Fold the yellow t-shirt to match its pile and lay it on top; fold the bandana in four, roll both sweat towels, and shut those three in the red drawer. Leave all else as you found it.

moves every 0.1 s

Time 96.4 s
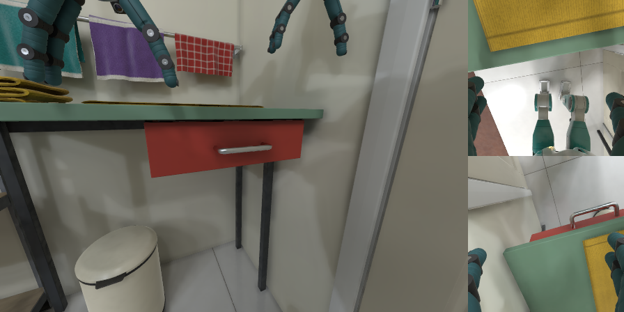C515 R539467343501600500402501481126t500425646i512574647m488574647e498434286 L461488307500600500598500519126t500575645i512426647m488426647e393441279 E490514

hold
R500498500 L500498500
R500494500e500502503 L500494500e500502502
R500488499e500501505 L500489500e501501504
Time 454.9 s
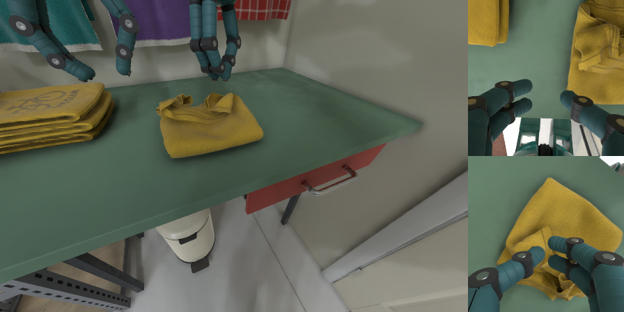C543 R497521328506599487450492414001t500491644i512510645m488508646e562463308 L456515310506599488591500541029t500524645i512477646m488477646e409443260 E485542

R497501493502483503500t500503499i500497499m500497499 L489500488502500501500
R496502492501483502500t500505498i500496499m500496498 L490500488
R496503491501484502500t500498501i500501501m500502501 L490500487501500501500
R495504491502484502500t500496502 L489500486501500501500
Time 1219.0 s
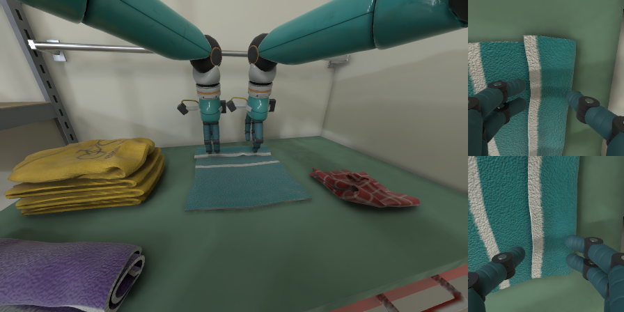C525 R518542370497596528490472595045t500468646i512530647m488530647e555479289 L484542368498596528490472596044t500531645i512470647m488471647e450472288 E500524

hold
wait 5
R500494500 L500494500
R500483499 L500483499
R501475497 L500474498e495480501
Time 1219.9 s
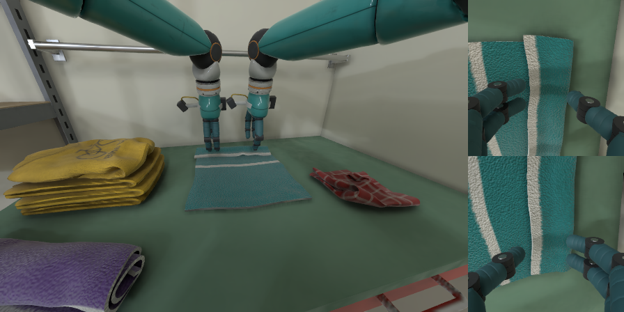C525 R518539370497596528490472595044t500469646i512530647m488530647e557477289 L484538368498596528490472596044t500531645i512470647m488470647e449470288 E500524

R501474495 L500473495499499500500e494478500
R504478491498500500500 L503478490498500500500
R509484486495500500500e518487501 L506484485496500500500
R510490487496500500500 L506490485496500500500
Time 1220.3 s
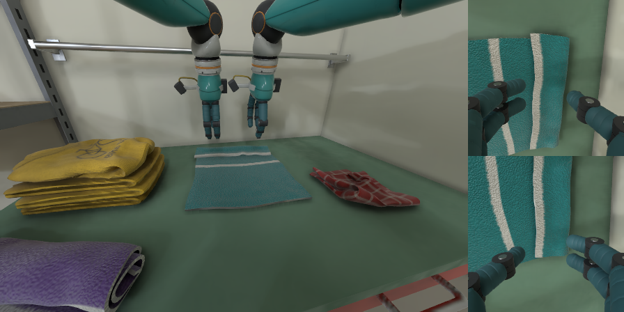C525 R520529366497597525490475596044t500469646i512530647m488530647e563471290 L486529363498597525490475596044t500531645i512470647m488470647e446462288 E500524

R506496493498500500500 L503495492
L501499498499500500500
L500500500
hold
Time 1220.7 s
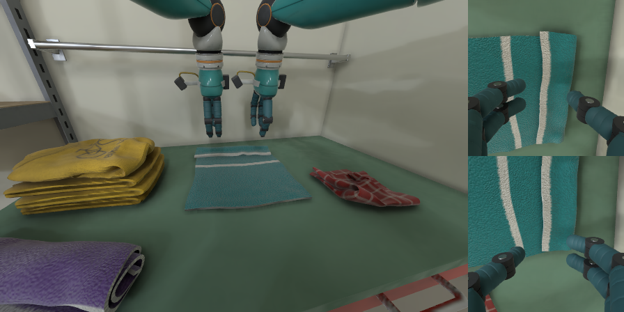C525 R521528364497597523490477597044t500469646i512530647m488530647e566470290 L486527361498597523490477597044t500531645i512470647m488470647e445460287 E500524

hold
hold
L501501500
hold
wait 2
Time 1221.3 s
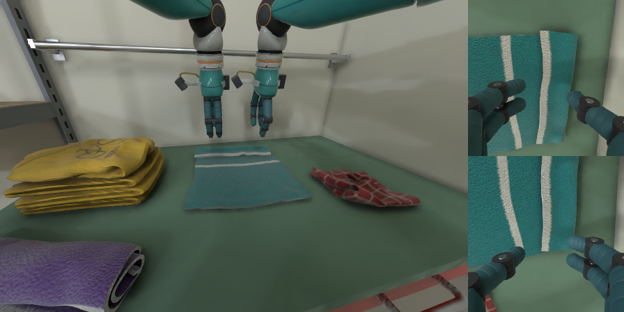C525 R521528364497597523490477597044t500469646i512530647m488530647e566470290 L487527361498597523490477597044t500531645i512470647m488470647e446460287 E500524

R503499491498500500500 L502499489498500500500
R507499481496500499500 L505499479496500499500
R507501476495500499500 L505499474495500499500
R504503474495500500500 L504502474495500500500
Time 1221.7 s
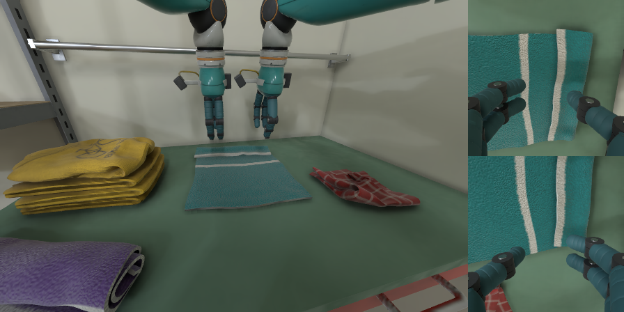C525 R523528358498598519490481598044t500469646i512530647m488530647e572470290 L488527354499598519490481598044t500531645i512470647m488470647e441458287 E500524

R503504474496500500500 L502504474496500500500
R503505474496500499500 L502504474496500499500e488492498
R502505474496500499500 L502504475496500499500
R502505474496500500500 L502505475496500500500
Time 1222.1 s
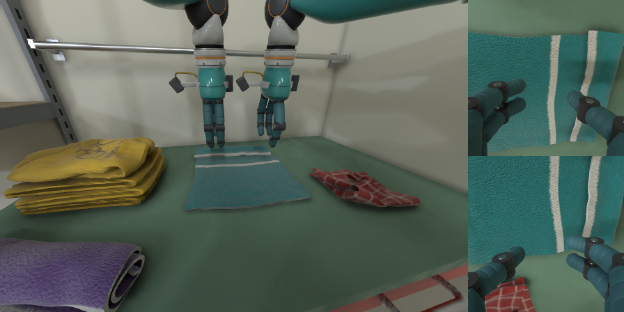C525 R524530346499599513490487599044t500469646i512530647m488530647e580471288 L489529342499599513489487599044t500531645i512470647m488470647e436455286 E500524

R503507475496500500500 L502507474496500500500
R502507475496499500500 L502506475496500499500
R502508475496500500500e511500497 L502507476496500499500
R502510475496500500500 L502510476496500500500
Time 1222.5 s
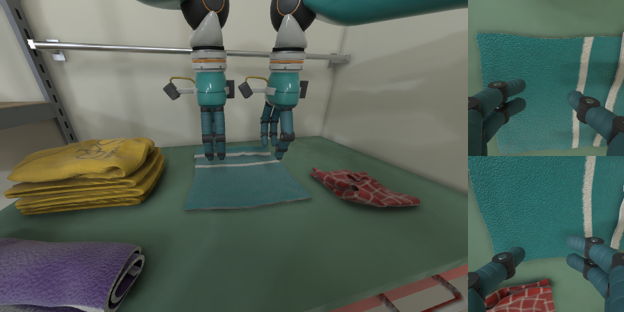C525 R525533335499600508489492599044t500469646i512530647m488530647e586472286 L491532331500600508489492599044t500531645i512470647m488470647e432455285 E500524

R503511477496500499500 L502512477496500500500e497500500
R503514478496500499500 L503514478496500500500e498501500
R502517480496500500500 L503515480496500500500
R501517483496500500500 L502517482496500499500
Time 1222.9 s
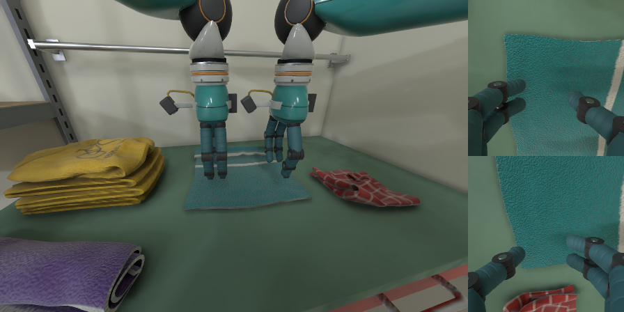C525 R526539325500600503489497599044t500469646i512530647m488530647e590475285 L492538321500600502489498599044t500531645i512470647m488470647e431456286 E500524

R501511490 L501512489
hold
R500500500
hold
hold
